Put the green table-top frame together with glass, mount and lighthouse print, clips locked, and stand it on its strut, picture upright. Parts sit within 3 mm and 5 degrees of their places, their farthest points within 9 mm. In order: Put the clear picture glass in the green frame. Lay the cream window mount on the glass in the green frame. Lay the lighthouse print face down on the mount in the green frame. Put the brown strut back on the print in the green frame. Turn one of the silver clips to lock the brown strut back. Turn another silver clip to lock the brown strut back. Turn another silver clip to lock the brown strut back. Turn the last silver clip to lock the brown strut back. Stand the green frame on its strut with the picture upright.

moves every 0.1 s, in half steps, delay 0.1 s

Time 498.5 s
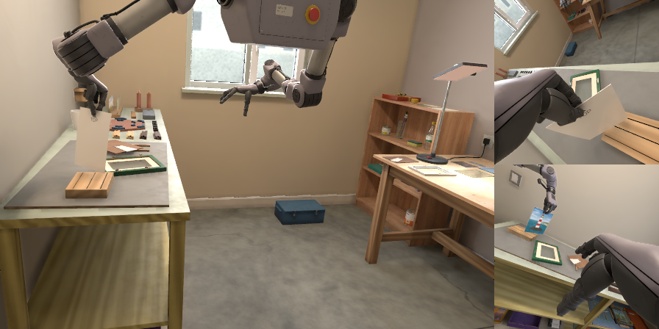C516 R490556661460589479410458493096t515488623i526605624m505606625r484606622l460602603e559529602 L373556571496599489451488414000t515459624i521449626m505449624r488459557l473462552e401506487

L512506547496434501500
L512504547494434500500
L512504547494436500500
L512504547494434500500
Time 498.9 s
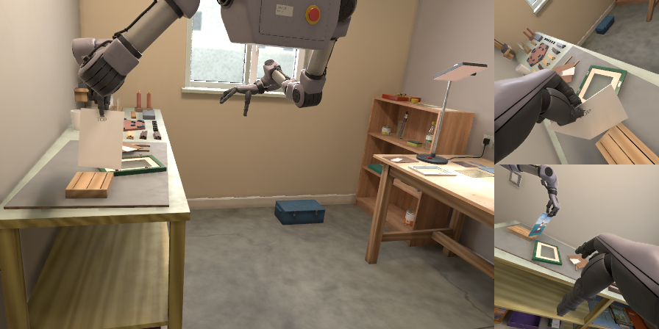C516 R490556661460589479410458493096t515488623i526605624m505606625r484606622l460602603e559529602 L376557582502599484502484401000t515459624i521449626m505449624r488457556l472461551e411518495

L510504545494436500500
L510504545493436498500
L512506547493434498500
L512506544493434498500
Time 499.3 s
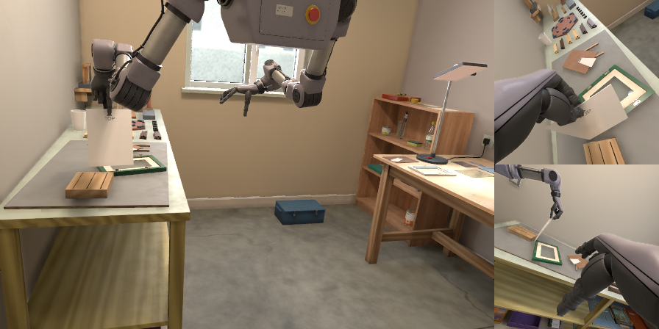C516 R490556661460589479410458493096t515488623i526605624m505606625r484606622l460602603e559529602 L378558592512598484546480413000t515459624i521449626m505449624r488457556l472461551e424529512

L512506544494436497500
L512504544494434497500
L512504544496434496500
L510506543496436496500
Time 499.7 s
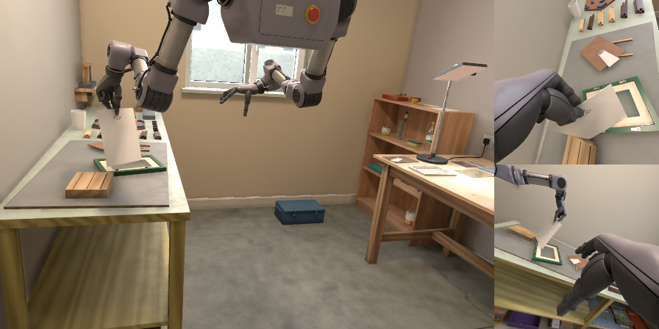C516 R490556661460589479410458493096t515488623i526605624m505606625r484606622l460602603e559529602 L381558601521597488580476445000t515459624i521449626m505449624r488457556l472461551e435532531

L510506543497436494500
L512504544497436494500
L512504541499438496500
L512504538497444497500
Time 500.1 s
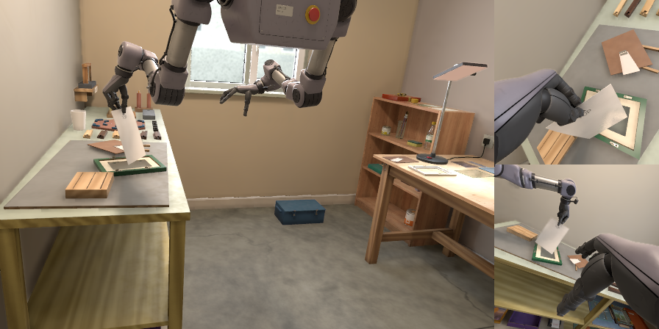C516 R490556661460589479410458493096t515488623i526605624m505606625r484606622l460602603e559529602 L383559611529596498595471487000t515459624i521449626m505449624r488457556l472461551e441529545

L509504530497454497500
L505502517499474499500
hold
hold
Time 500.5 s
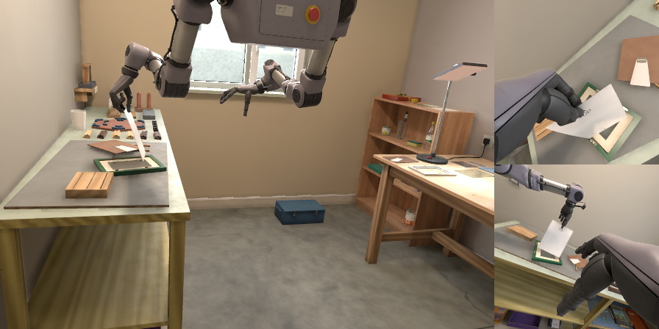C516 R490556662460589479410458493096t515488623i526605624m505606625r484606622l460602603e559529602 L385560617530595507593469519000t515459624i521449626m505449624r488457556l472461551e443524555

hold
hold
L501518501504498496500
L503536503507496493500
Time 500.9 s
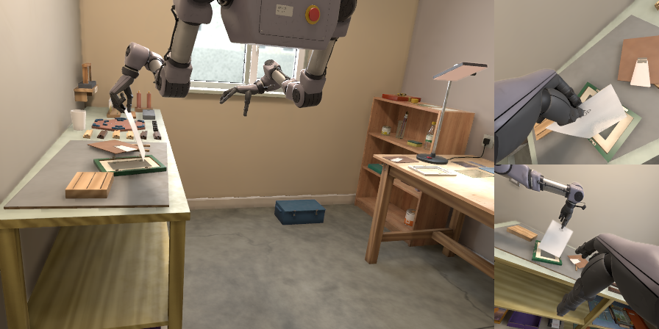C516 R490556661460589479410458493096t515488623i526605624m505606625r484606622l460602603e559529602 L385560617530595507593469519000t515459624i521449626m505449624r488457556l472461551e443524555

L504540502506496494500
L504530502503496497500
L511516497500488500500
L520506495500478500500
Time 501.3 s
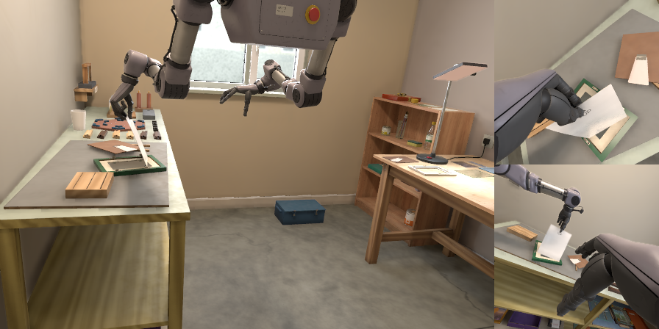C516 R490556661460589479410458493096t515488623i526605624m505606625r484606622l460602603e559529602 L386567618533594511591465521000t515459624i521449626m505449624r488457556l472461551e443525553

L528502492500470500500
L531500492500468500500
L528500492500470500500
L520502495500478500500
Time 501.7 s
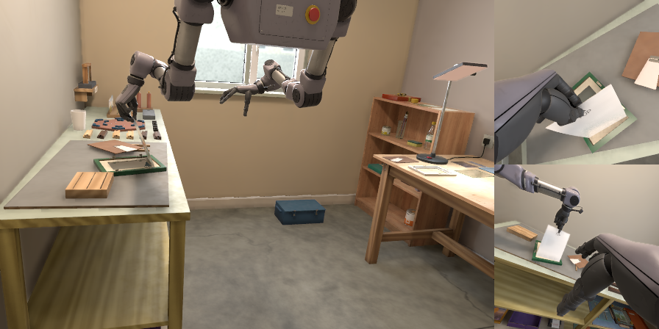C516 R490556661460589479410458493096t515488623i526605624m505606625r484606622l460602603e559529602 L391568617530594517586466537000t515459624i521449626m505449624r488457556l472461551e447527553

L513502496500486500500
Lt504478491i499514494m500508496l500499500
L499502499499498499500t501492497i500505498m500503498
L494502497500500497500t500501500i500499500m500499500l500501500
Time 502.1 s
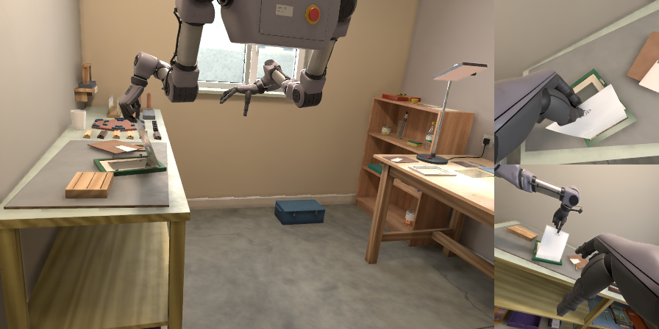C516 R490556661460589479410458493096t515488623i526605624m505606625r484606622l460602603e559529602 L394568616528594521581466547000t515459624i521449626m505449624r488457556l472461551e450527552

L489506494504500493500l500501500
L485508490506500492500t500501500i500499500m500499500
L480510488506500489500
L479514487506500486500t500502500i500497500m500497500
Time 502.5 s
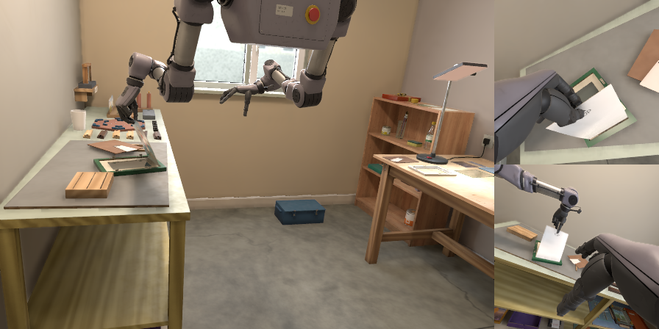C516 R490556661460589479410458493096t515488623i526605624m505606625r484606622l460602603e560529602 L392569615532592523579460546000t515461624i521447626m505447625r488457556l473461551e447528551

L476516484507500485500t500507500i501492499m500493500r500501503l500501502
L475520482507500485500t500511500i501489499m500490500r500502506l500501505
L472524482506498486500t500513500i501487499m500488500r500502508l500501506
L472528482503498489500t500512500i501488500m500488500l500501505
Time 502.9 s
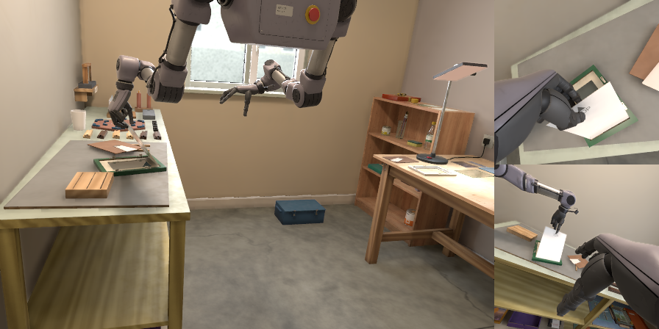C516 R490556661460589479410458493096t515488623i526605624m505606625r484606622l460602603e560529602 L387573612542586528574450544015t515469624i522438625m505439625r488459560l473462554e439528546

L471534481502500493500t500512500i501489500m500488500r500500504l500500504
L473538484500500494500t500511500i501489500m500489500r500500503l500500502
L476542484t500512500i501489500m500489500
L478546485t500512500i501489500m500489500
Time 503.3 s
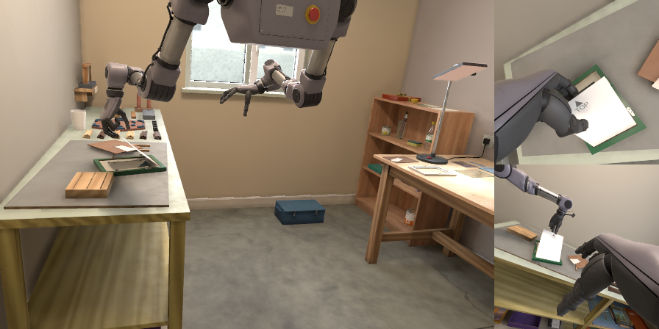C516 R490556661460589479410458493096t515488623i526605624m505606625r484606622l460602603e560529602 L382580608547584529571445544044t515483624i523424625m505424625r489460565l473462559e433526544

L479554487498500504500t500510500i501490500m500490500
L480560488496500510500t500505500
L482568490491500514500
L486574491490500518500
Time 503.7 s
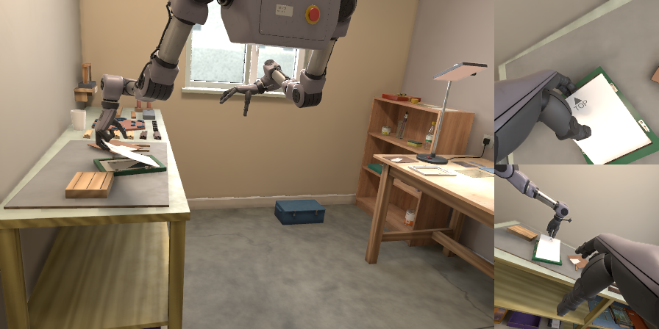C516 R490556661460589479410458493096t515488623i526605624m505606625r484606622l460602603e559529602 L377592605544586527573449545065t515494624i524413625m505413625r489460566l473462559e431525544

L492564494488500522500
L499550499485500525500
L501538501482498528500
L503528503484500529500
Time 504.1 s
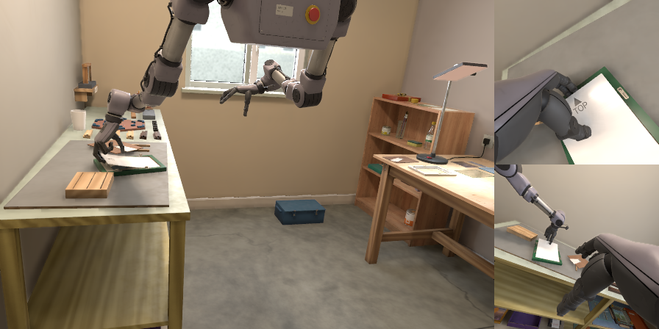C516 R490556661460589479410458493096t515488623i526605624m505606625r484606622l460602603e559529602 L375604604532593519579462549066t515494624i524413625m505413625r489460566l473462559e434523550

L504518502487500524500
L503508500491500517500
L497502500496500510500
L493500496
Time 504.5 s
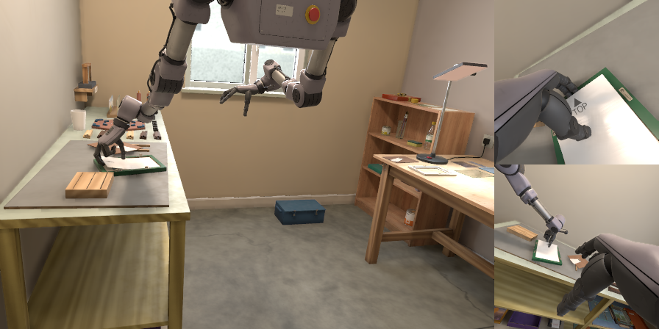C516 R490556661460589479410458493096t515488623i526605624m505606625r484606622l460602603e559529602 L375608604516598510584482552066t515494624i524412625m505413625r489460566l473462559e437521556

L487500493499500501500
L487500493
L493500496
hold
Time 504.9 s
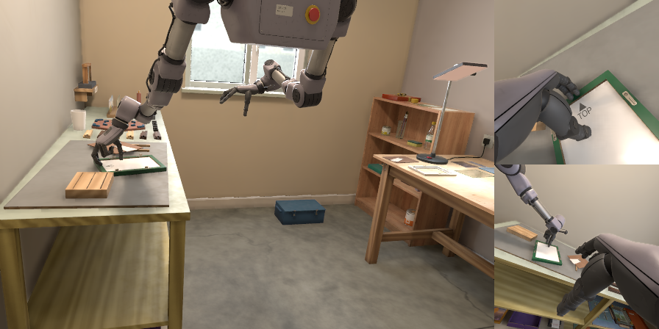C516 R490556661460589479410458493096t515488623i526605624m505606625r484606622l460602603e559529602 L373608602515599509584483552066t515494624i524412625m505413625r489460566l473462559e436521556

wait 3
Rr501492501l500499501
Rr503462496l504480506
Rr505437470l511449498
Rr504446450l512438471
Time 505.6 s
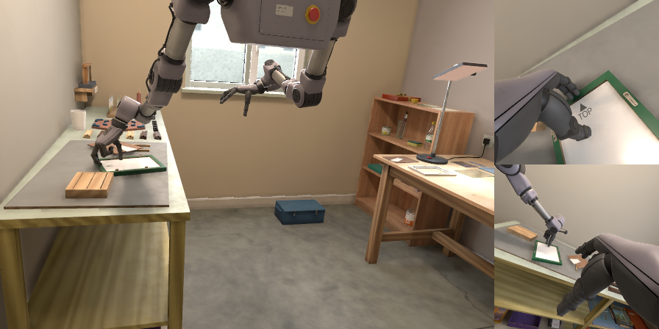C516 R490556661460589479410458493096t515488623i526605624m505606625r485594623l461597605e560529602 L373608602515599509584483552066t515494624i524412625m505413625r489460566l473462559e436521556

Rr502471453l508458452
Rr500495472l503484461
hold
Rr500501495l500500495
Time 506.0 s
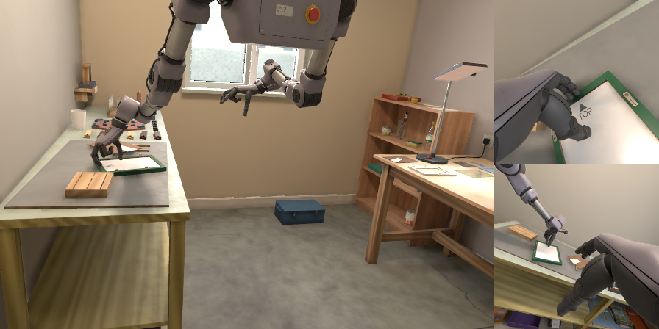C516 R490556661460589479410458493096t515488623i526605624m505606625r489539571l473537566e560529602 L373608602515599509584483552066t515494624i524412625m505413625r489460566l473462559e436521556

R516504499503500497500t500503501i500497501m500497500r500500498l500501497 L501492501
R541514497507500490500t500507501i499493501m500493500 L503478503
R569524494510498482500t500510501i499490501m500490500 L514468506
R588530491512496478500t500511501i499490500m500489500 L528466512
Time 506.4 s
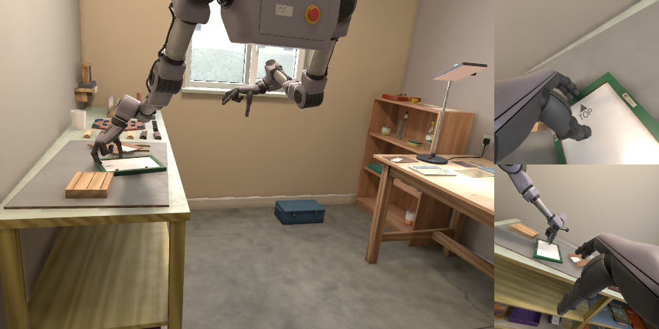C516 R494557661463591481408461492096t515491624i526602625m505603625r489540566l473537560e562530601 L373606603515599509584483552066t515494624i524412625m505413625r489460566l473462559e437522555

R598532492513496476500t500510500i499490500m500489500 L536466518502508493500
R599534491513496476500t500511500i499490500m500489500 L535470519502522482500
R599536491515496475500t500511500i499490500m500489500 L531470520502536470500
R598536492515494475500t500511500i499490500m500489500 L535466525506548463500
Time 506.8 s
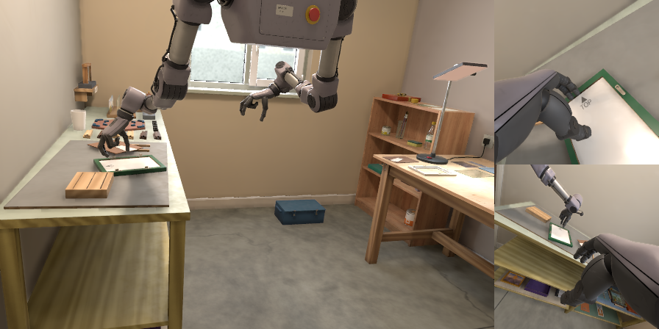C516 R514564660479597489404478486070t515504625i524589626m505590625r489540566l473538560e575531597 L380599606521597509586478546066t515494624i524412625m505413625r489460566l473462559e442526551

R599534494513494473500t500511500i499489500m500489500 L539462526511556462500
R598534492512494475500t500510500i499489500m500489500 L540464525513558465500
R599536491512494475500t500509500i499489500m500488500 L540464525516560468500
R602536491512492475500t500509500i499489500m500488500 L540464525522562471500
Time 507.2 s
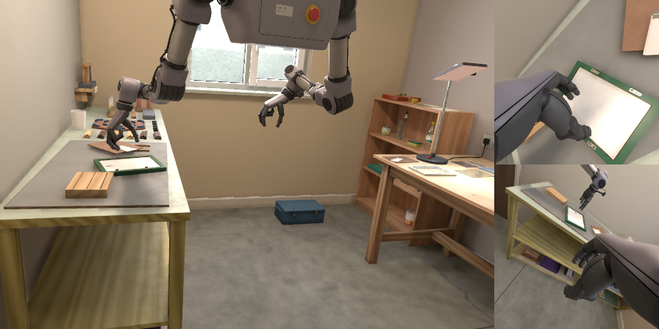C516 R536571659497600499402497481044t515517625i523576626m505576625r489540566l473538560e588531592 L388591611547589501588454510066t515494624i524412625m505413625r489460566l473462559e440526549

R602536491512492472500t500510500i499494500m500489500 L542464524523564475500
R598536492510492473500t500510500i499493500m500495500 L542464524524562479500
R598536492510492473500t500504500m500497500 L540464525530562482500
R598536492510492473500t500501500i500498500 L539466523533560485500
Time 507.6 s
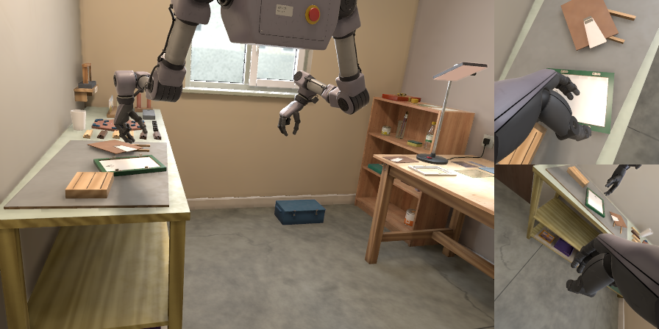C516 R558579657516598508404517476021t515528625i522565626m505563625r489540566l473538560e601528587 L398583615560579490572441464066t515494624i524412625m505413625r489460566l473462559e438527547

R601538489509492472500t500504499i500496499m500497499r500500499l500500499 L539466521534560487500
R602538491509492472500t500502500i500499500m500499500r500500499 L541466522536560491500
R601536492508492473500r500501500 L539466521538558494500
R601536492508490473500i500501500r500500501 L539466521541556497500
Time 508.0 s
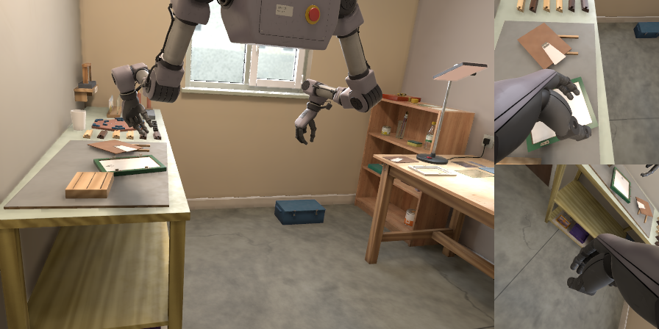C516 R579586656534593516411537473014t515532624i522561625m505561625r489540566l473538559e610525583 L406576620560578482542450425066t515494624i524412625m505413625r489460566l473462559e436527545

R598536492508490473500 L539468518542554498500
R599538491506490472500 L539468518544554500500
R594536491505492473500 L539466518545554501500
R578530495505494479500 L538468516545550504500
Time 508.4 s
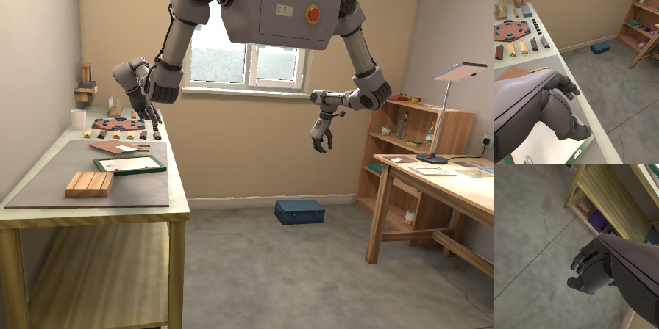C516 R601594655550584523422555469015t515531625i522562625m505561625r489540567l473538559e615522579 L415569624554583483506477403066t515494624i524412625m505413625r489460566l473462559e436528543

R555520497505496485500 L538468516549550505500
R526508498 L538470514551548507500
R504502499500498497500 L536468515552546508500
R499500499 L535470513552544508500
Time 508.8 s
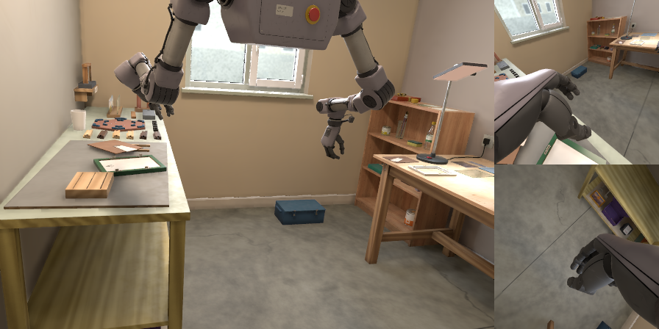C516 R614598654558577527430564468015t515531625i522562625m505561625r489540567l473538559e617521577 L422562628545589495470511405066t515494624i524412625m505413625r489460566l473462559e436529541

L534472512551540507500
R500500500 L529476511545534507500
L521484508532522505500
L510492504514510503500
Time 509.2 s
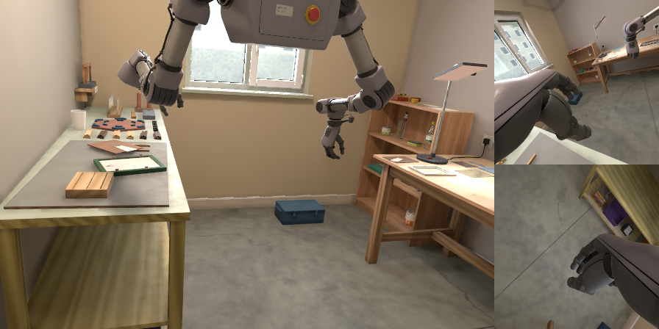C516 R614598654558577527430564468015t515531625i522562625m505561625r489540567l473538559e617521577 L429557631541590515443538427066t515494624i524412625m505413625r489460566l473462559e436529540

L501498501503502500500
hold
hold
hold
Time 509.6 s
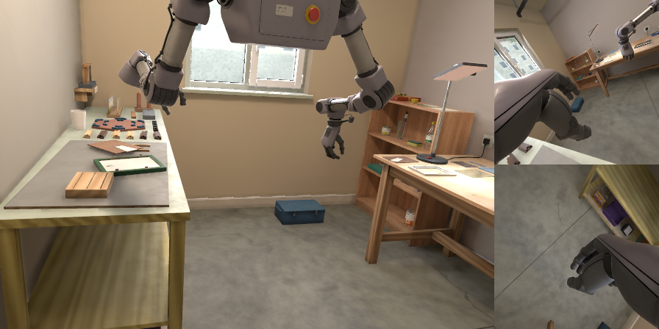C516 R614598654558577527430564468015t515531625i522562625m505561625r489540567l473538559e616521577 L430556632541589519440542432066t515494624i524412625m505413625r489460566l473462559e436529540

B500498504
B499495510
B499492516
B499489522
B499487527
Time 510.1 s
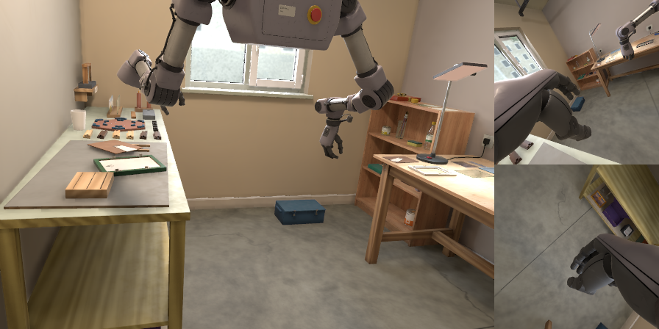C516 R612598657557577528431564466015t515531625i522562625m505561625r489540567l473538559e617521580 L430556630540589520442542431066t515494624i524412625m505413625r489460566l473462559e438529539

L500500500 B499484532
B499482537
B499480542
B499477547
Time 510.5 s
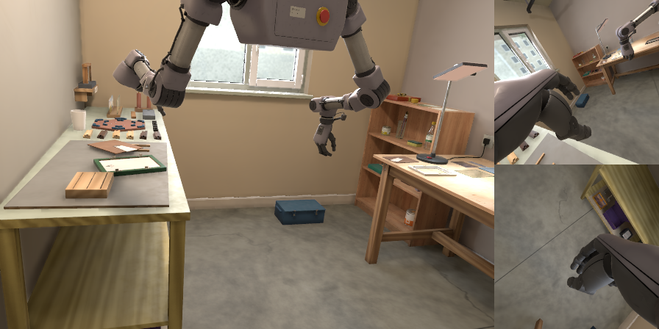C516 R606598667555577533434564460015t515531625i522562625m505561625r489540567l473538559e617522591 L426556624538589524448542426066t515494624i524412625m505413625r489460566l473462559e443529534

B498475551
B498472556
B499470562
B499468565
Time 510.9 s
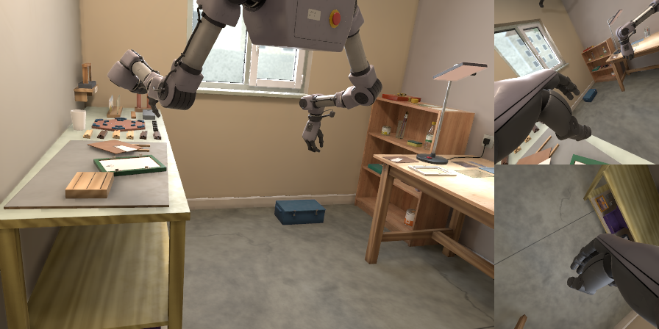C516 R596598680550577540440564452015t515531625i522562625m505561625r489540567l473538559e616522609 L423555615535589529458542420066t515494624i524412625m505413625r489460566l473462559e452529526

B499466569
B499465571
B499464574
B499462578
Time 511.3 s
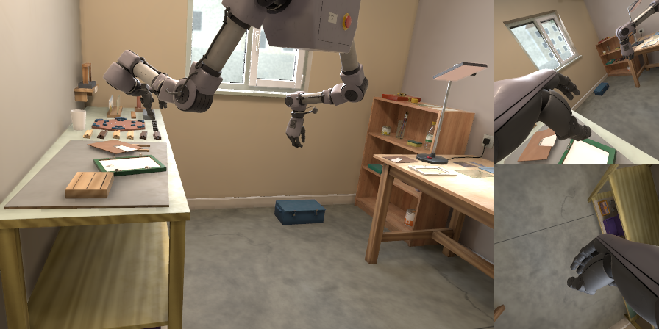C516 R577598698541577549450564441015t515531625i522562625m505561625r489540567l473538559e610522632 L420556601529589535474542413066t515494624i524412625m505413625r489460566l473462559e466529519

B499460582
B499459583
B499459584
B499459585
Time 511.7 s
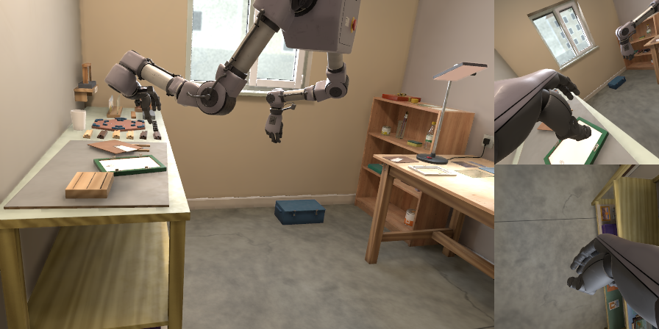C516 R546598715527577558467564430015t515531625i522562625m505561625r489540567l473538559e598522658 L420556581519589541497542409066t515494624i524412625m505413625r489460566l473462559e483529514

B499457589
B499457587
B499456590
B499455591
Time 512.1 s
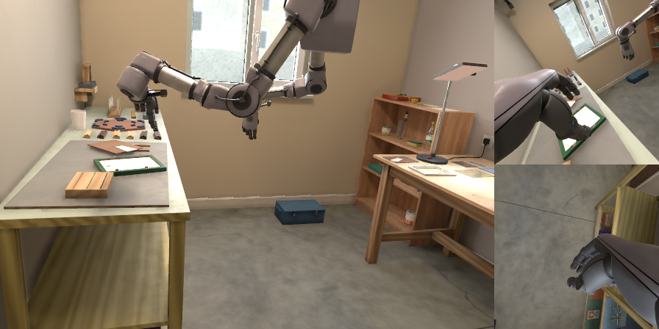C516 R514598724512577563486564424015t515531625i522562625m505561625r489540567l473538559e578522681 L425556562508589545520542412066t515494624i524412625m505413625r489460566l473462559e503529514

B499456589
B499456589
B500456590
B500458587
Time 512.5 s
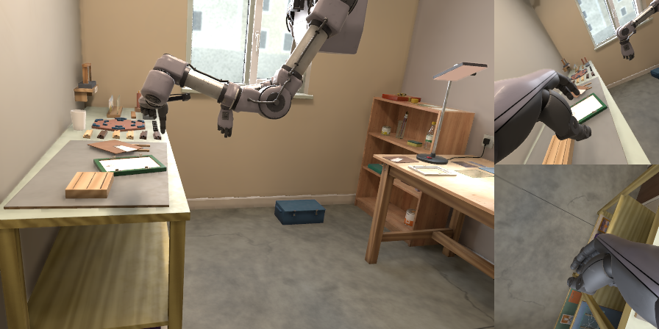C516 R479598724495577564506564423015t515531625i522562625m505561625r489540567l473538559e552522700 L436556545496589545543542420066t515494624i524412625m505413625r489460566l473462559e524529518

B499458587
B499459585
B499460582
B499461579
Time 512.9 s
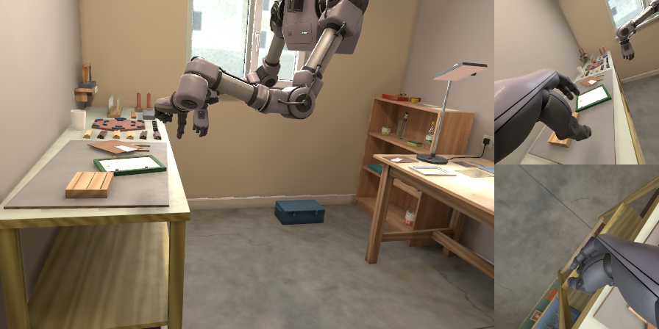C516 R446598716479577561525564427015t515531625i522562625m505561625r489540567l473538559e523522710 L449556531485589543561542433066t515494624i524412625m505413625r489460566l473462559e541529528

B499462577
B499464573
B499466570
B498467568
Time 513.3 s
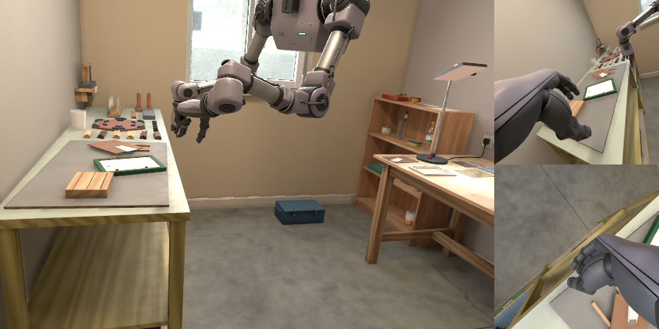C516 R420598702466577554541564435015t515531625i522562625m505561625r489540567l473538559e495522714 L464556523476589538575542449066t515494624i524412625m505413625r489460566l473462559e554529540

B498470563
B499471559
B499473556
B499475551
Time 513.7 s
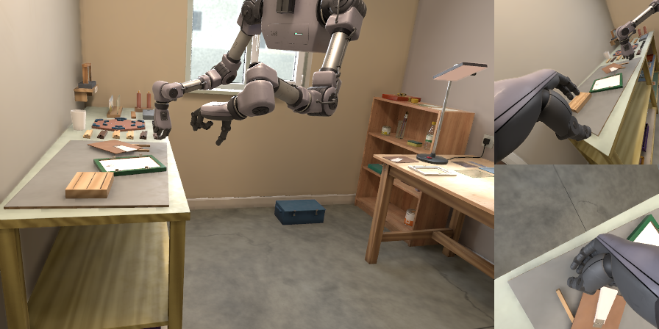C516 R401598685457577547552564444015t515531625i522562625m505561625r489540567l473538559e473522711 L478556518469589533583542463066t515494624i524412625m505413625r489460566l473462559e563529551

B499478545
B499480540
B499483536
B499485531
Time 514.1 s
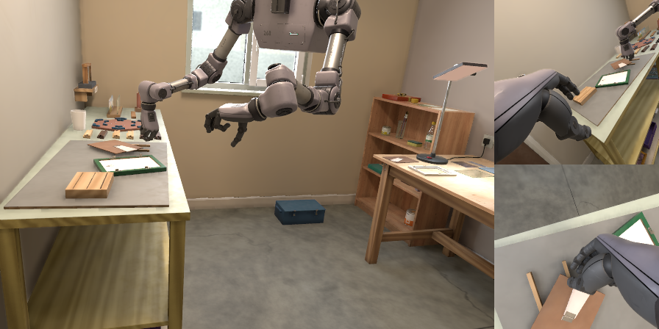C516 R388598671451577541559564451015t515531625i522562625m505561625r489540567l473538559e456522707 L488556516465589528587542475066t515494624i524412625m505413625r489460566l473462559e568529561

B499488525
B499490519
B499493514
B499496509
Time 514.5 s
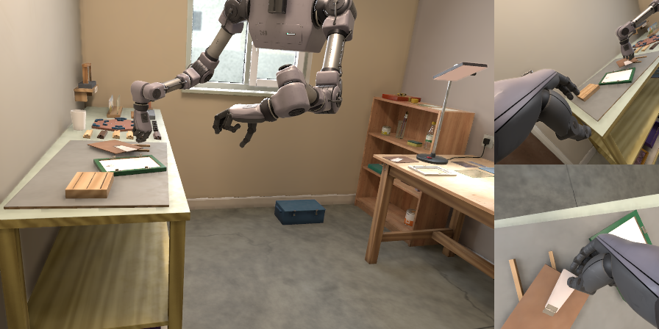C516 R383598663448577537563564456015t515531625i522562625m505561625r489540567l473538559e448522704 L494556515463589526589542482066t515494624i524412625m505413625r489460566l473462559e570529567

hold
hold
L500500500
hold
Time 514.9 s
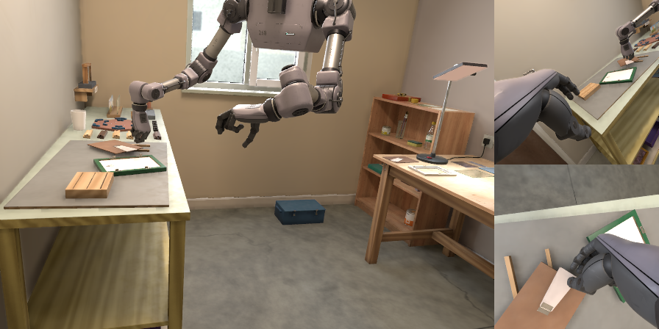C516 R382598661447577536564564457015t515531625i522562625m505561625r489540567l473538559e446521703 L495556515462589525589542483066t515494624i524412625m505413625r489460566l473462559e570529568

hold
R496528498
R490554498500498500500
R490568496
R489564497501498501500
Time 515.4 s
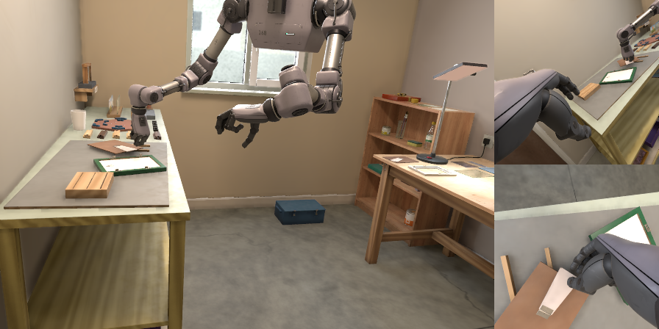C516 R381603661447577536564564457015t515531625i522562625m505561625r489540567l473538559e447524699 L495556516462589525589542483066t515494624i524412625m505413625r489460566l473462559e570529568

R487546501
R484522507
R480506514
R478500515m500502500
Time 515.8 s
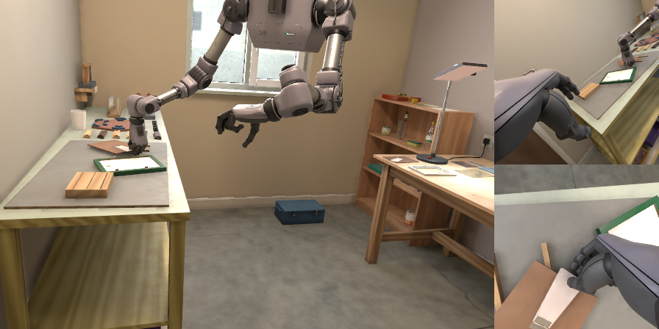C516 R378613661447577536564564458015t515531625i522562625m505560625r489540567l473538559e448528690 L495556515462589525589542483066t515494624i524412625m505413625r489460566l473462559e570529568

R484488512
R487474510
R490462507
R490458507
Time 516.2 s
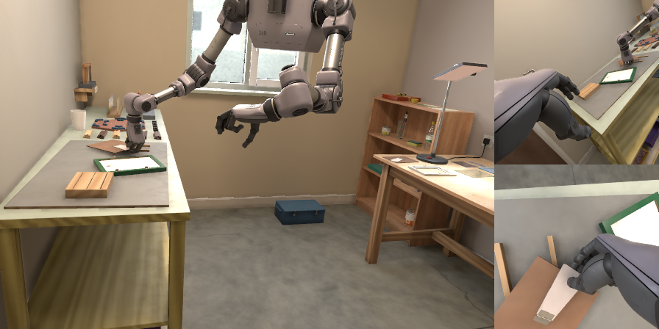C516 R374610664446577536564564458016t515531625i522562625m505563625r489540567l473538559e445526692 L495556516462589525589542483066t515494624i524412625m505413625r489460566l473462559e570529568

R486454508m500499500
R481448512
R476448515
R476458518
